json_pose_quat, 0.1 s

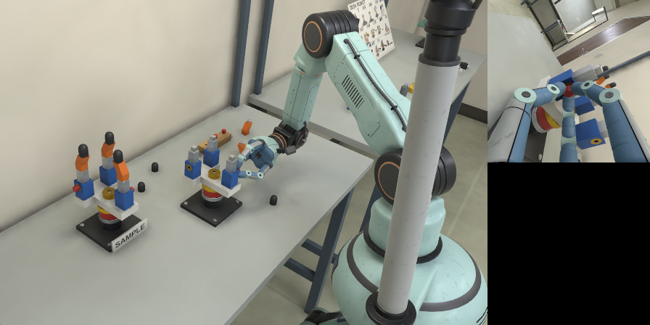R 362 45 933, 5 100 -1, 85 -4 52, 8, tips 0 -13 146, 11 6 146, -10 5 146. Base. Camera -138 848 1609, 43 -70 -57, -81 -58 11
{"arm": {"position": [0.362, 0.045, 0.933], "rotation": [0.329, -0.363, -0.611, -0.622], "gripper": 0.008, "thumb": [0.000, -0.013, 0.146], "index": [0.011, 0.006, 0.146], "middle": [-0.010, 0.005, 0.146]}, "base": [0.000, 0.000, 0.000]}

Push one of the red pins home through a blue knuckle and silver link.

{"arm": {"gripper": 0.010, "thumb": [0.000, -0.015, 0.146], "index": [0.013, 0.007, 0.146], "middle": [-0.012, 0.007, 0.146]}}
